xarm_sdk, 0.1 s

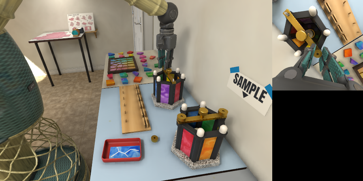R 859 13 173, 0 0 -100, -62 79 0, 22. Camera 650 -689 480, 7 84 -53, 99 -11 -5
arm.set_servo_cartesian([859.3, 13.4, 173.3, 179.8, -0.1, -142.0])
arm.set_gripper_position(168)

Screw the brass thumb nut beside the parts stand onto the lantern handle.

arm.set_servo_cartesian([859.5, 13.3, 173.2, 180.5, -0.3, -156.5])
arm.set_gripper_position(260)
